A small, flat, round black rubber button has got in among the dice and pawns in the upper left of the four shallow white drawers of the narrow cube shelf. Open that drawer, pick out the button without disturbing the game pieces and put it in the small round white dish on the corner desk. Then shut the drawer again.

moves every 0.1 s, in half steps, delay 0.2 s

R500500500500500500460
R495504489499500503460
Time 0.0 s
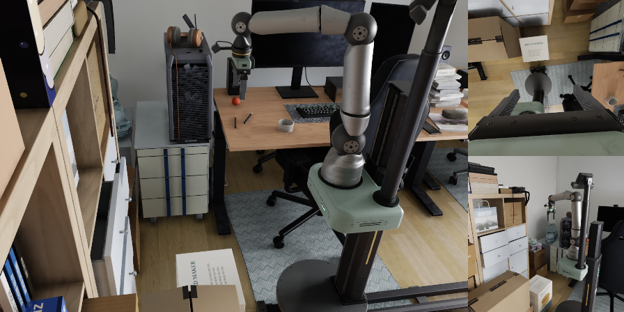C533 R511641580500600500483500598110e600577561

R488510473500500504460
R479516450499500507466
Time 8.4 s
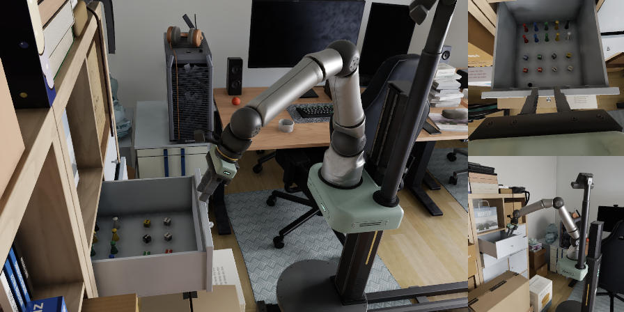C533 R481664460460591489477502597031e573591522

R416506485503496483500
R438502489501498488500
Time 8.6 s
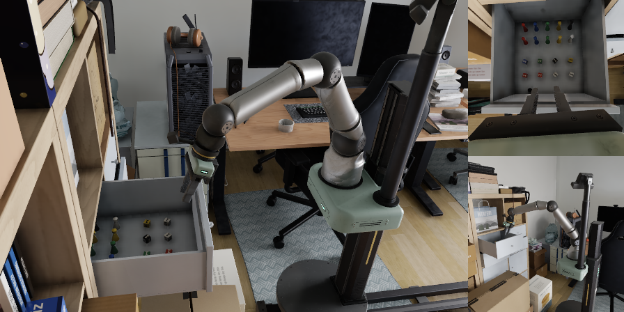C533 R470665458469595491476502597031e561601517

R459502492502498490500
R478500495
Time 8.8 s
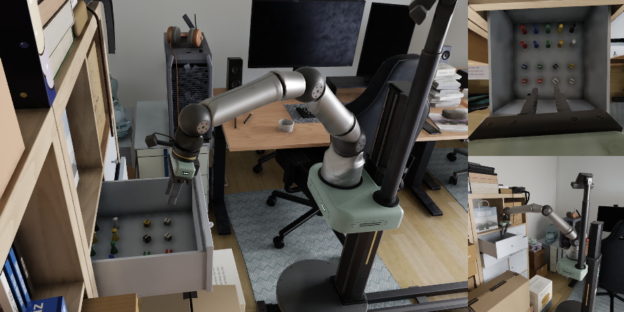C533 R463665457474596491475502597031e552609514

hold
hold
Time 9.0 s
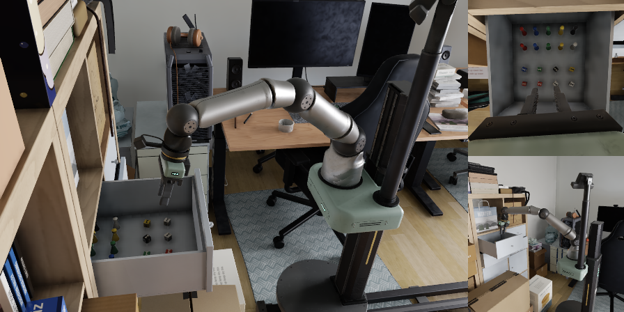C533 R460666456477597492474502597031e548614513

R499500498
hold
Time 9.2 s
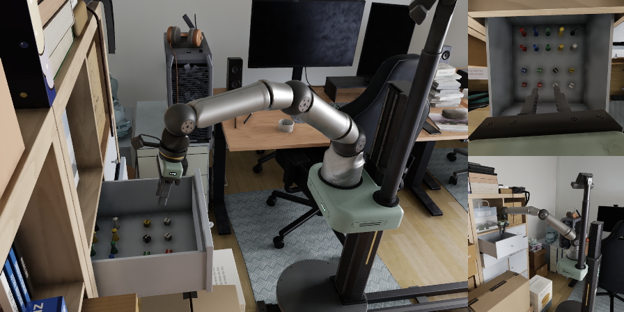C533 R460665456476597491474502597031e548614513

R500500500
R503500501 B501500500
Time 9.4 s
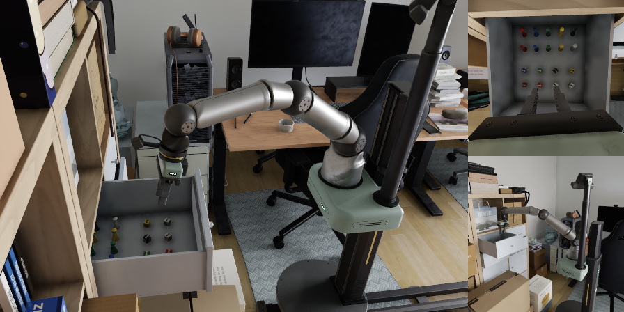C533 R460665456476597491474502597031e548615513

R507500501 B503500500
R512500503 B506500500
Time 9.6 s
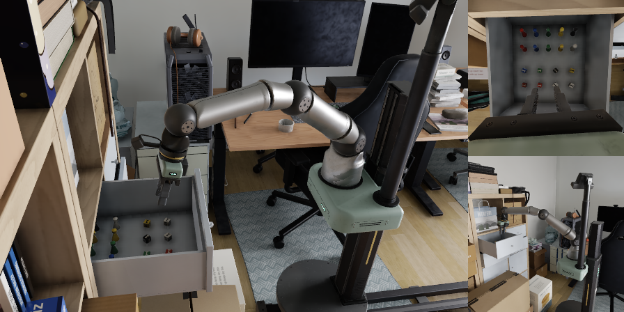C533 R460665456476597491474502597031e548614513

R517498503 B509500500
R521500503 B511500500
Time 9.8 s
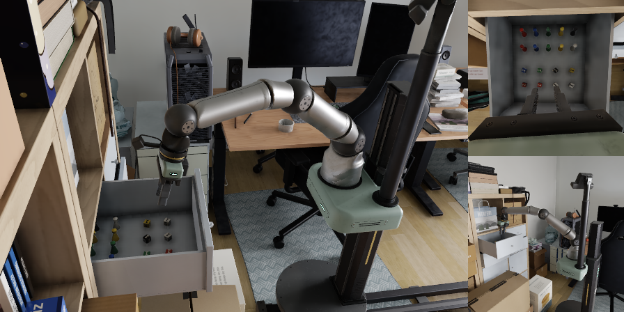C533 R460665456476597491474502597031e548612513

R524500504 B512500500
R527500505 B514500500
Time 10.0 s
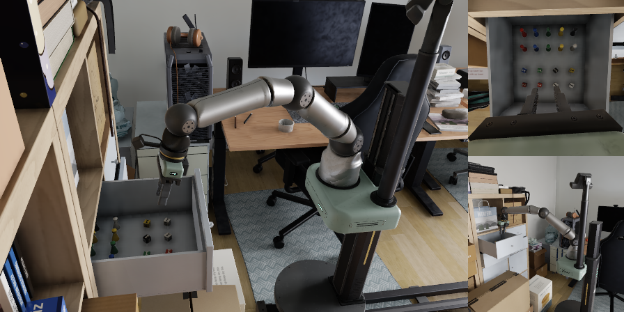C533 R460665456476597491474502597031e548610514

R528500505 B514500500
R526500504 B514500500
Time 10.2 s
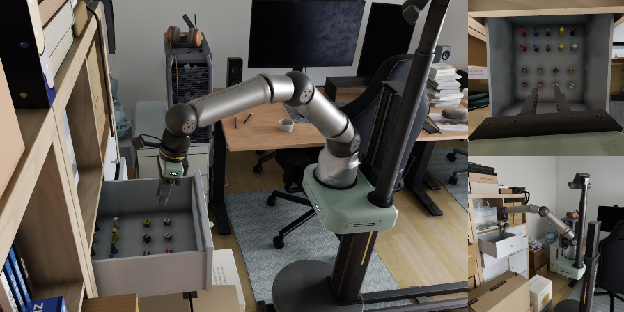C533 R460665456476597491474502597031e548607514

R526500504 B512500500
R520500504 B511500500
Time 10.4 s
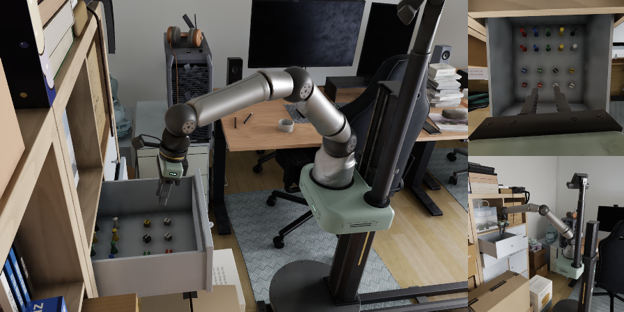C533 R460665456476597491474502597031e547604515

R517500503 B509500500
R512498501 B506500500
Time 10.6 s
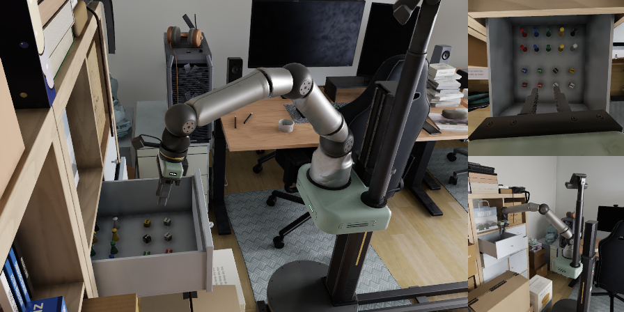C533 R460665456476597491474502597031e547602515

R507500501 B503500500
hold
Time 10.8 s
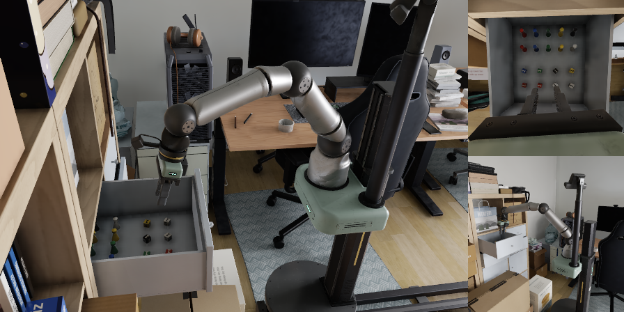C533 R460665456476597491474502597031e546601515

hold
R506510495502500495500
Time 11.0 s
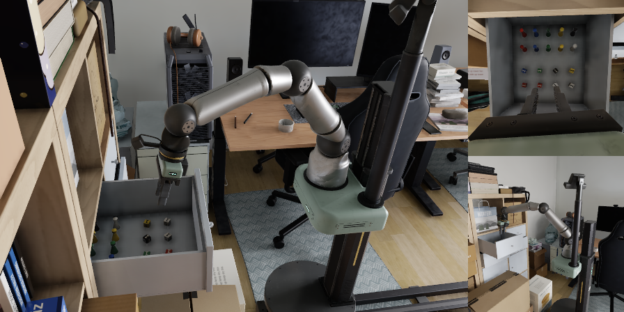C533 R460665456476597491474502597031e546601515

R513522490503502488500
R520538482504502480500
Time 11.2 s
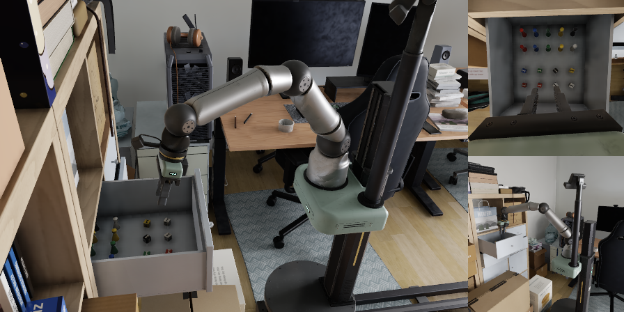C533 R461666456477597492474502597031e546602515

R529548476506502475500
R533556472508504470500
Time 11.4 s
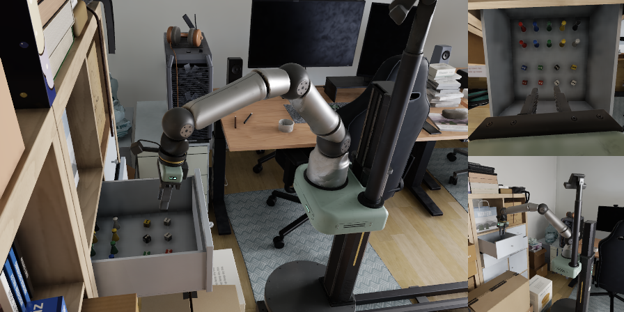C533 R463670454485599494475502597031e543605513

R535558471507504468500
R533558472508504470500
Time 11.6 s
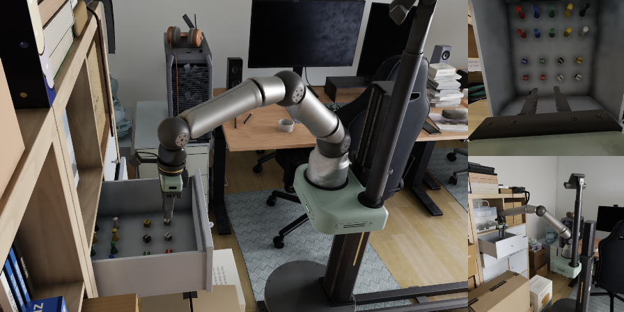C533 R467676451496600497477502597031e539610509

R535558471508504470500
R537558470507504468500
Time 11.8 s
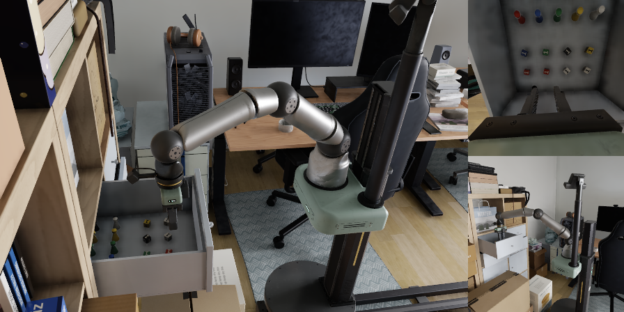C533 R470682448507600500479501598031e535618505

R534554473508504470500
R529544476505504473500
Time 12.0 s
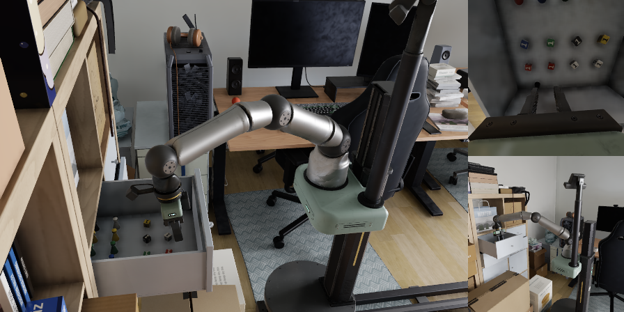C533 R475689444520598503480501598031e531626502

R523536478503502479500
R516526486504502485500
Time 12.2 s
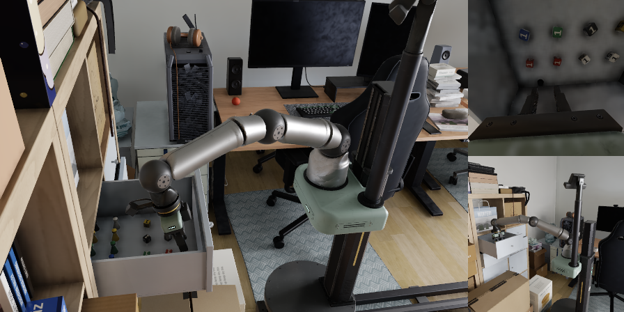C533 R478694441530595505482500598031e528636498

R511518491502502490500
R507508497500500496500
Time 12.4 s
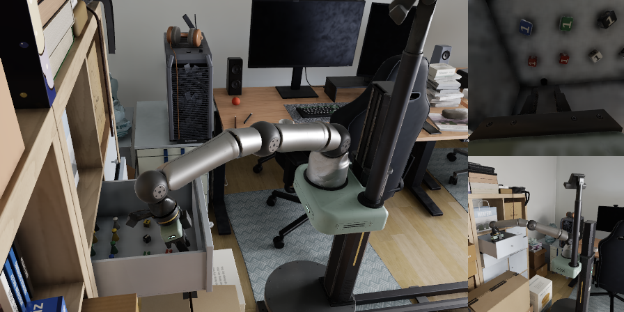C533 R480697440535593506483500598031e526644496

hold
R500500500
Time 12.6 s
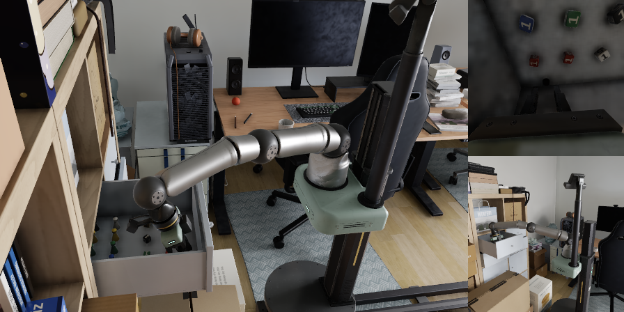C533 R480698439537592506483500598031e526645496

hold
hold
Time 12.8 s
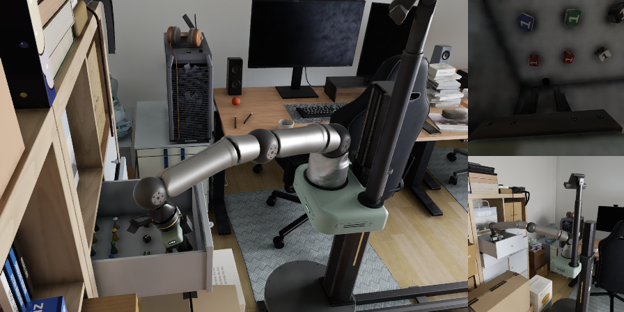C533 R481698439537593506483500598031e526645496

hold
R503514501
R508528503502500499500
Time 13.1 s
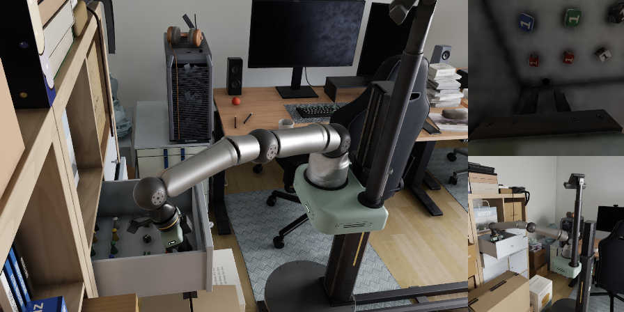C533 R481698439537593506483500598031e526645496

R512532501
R512532501
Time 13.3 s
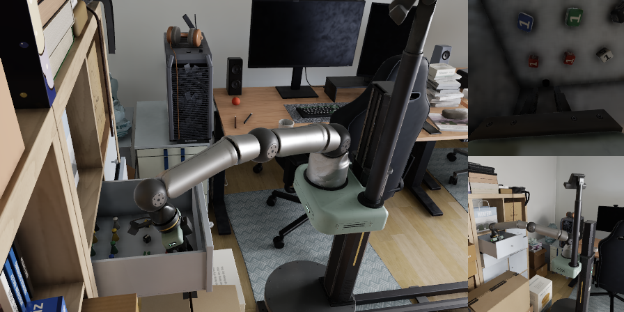C533 R481701440538592507483500598031e526644496

R508526503
R505518502
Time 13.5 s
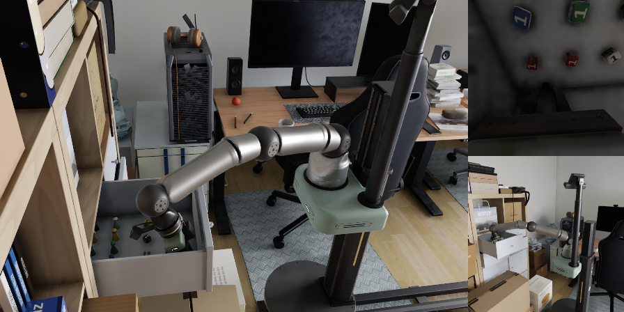C533 R483705440538592507483499598031e527642496

R503510501
hold
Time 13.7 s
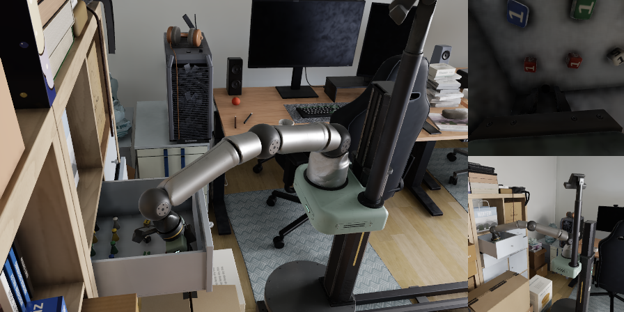C533 R483707440538592507483499598031e527641496

hold
R500500500500500500481
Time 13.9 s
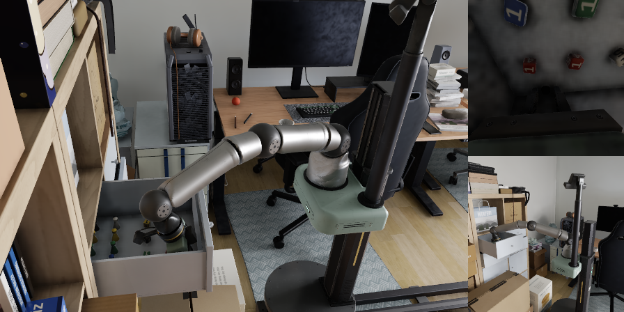C533 R483708440538592507483499598031e527641496

hold
hold
hold
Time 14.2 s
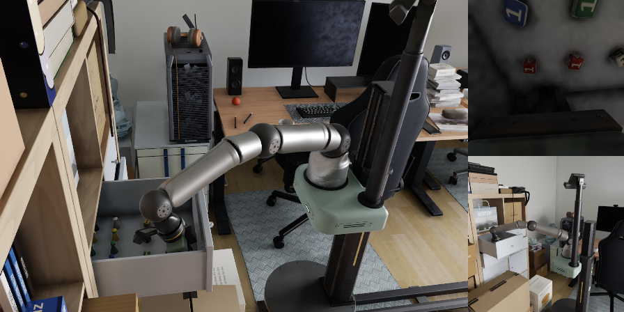C533 R483708440538592507483499598017e527641496

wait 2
R495480498
R488458499
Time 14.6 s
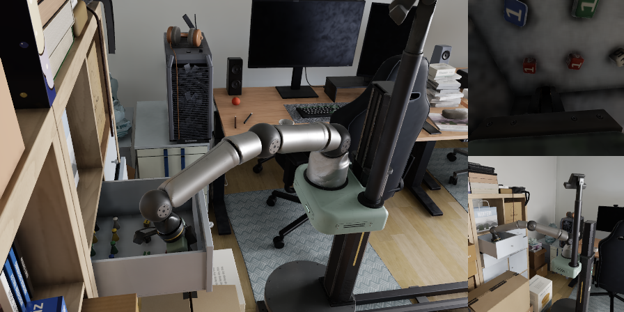C533 R483708440538592507483499598016e527641496

R484436509499500503500
R482418524498502505500
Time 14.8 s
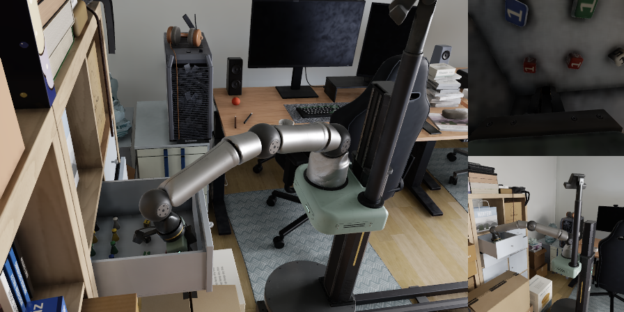C533 R483704440538592507483499598016e527642496

R484406538499502507500
R488406547499502507500
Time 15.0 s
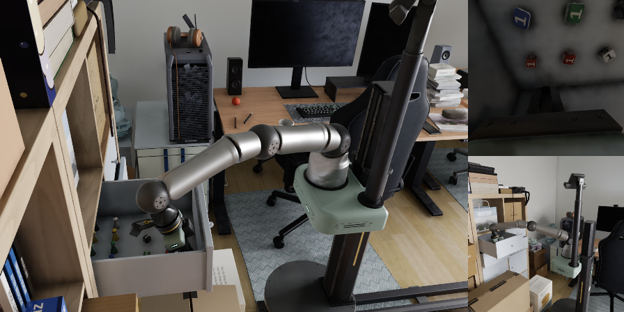C533 R481697441536593507483500599016e527638498

R489406553498502510500
R489406558498502510500
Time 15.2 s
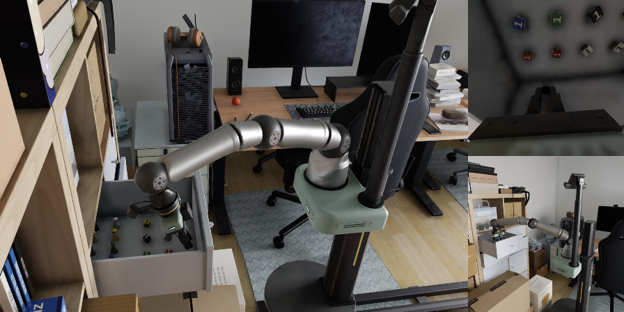C533 R479686446534594506484500599016e529629502

R492416565500502509500
R494430578499502507500
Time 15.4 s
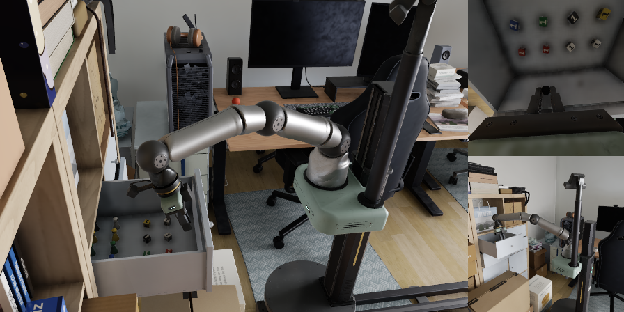C533 R478675452530595504485500599016e532620507

R499448590498502505500
R504468601500502504500
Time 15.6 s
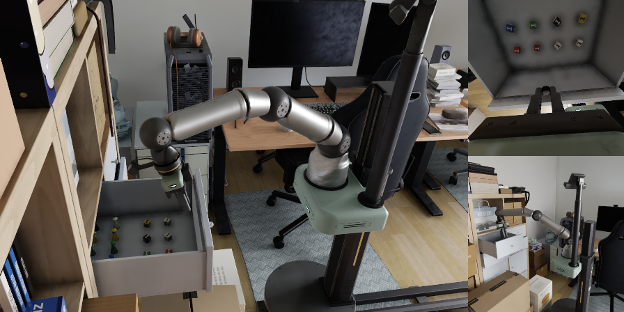C533 R477667460527596504485500599016e535612513

R509488606502502504500
R510502608
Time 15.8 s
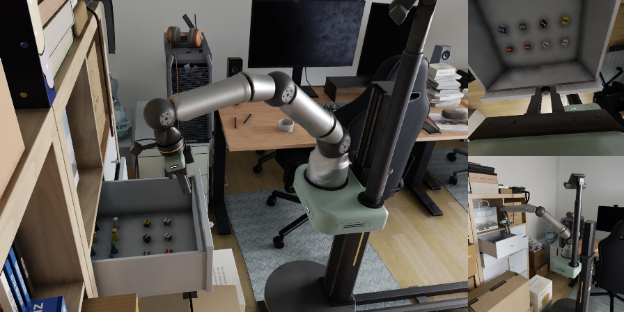C533 R477662471525597503486501599016e539603521

R510510608
R511512607500502500500
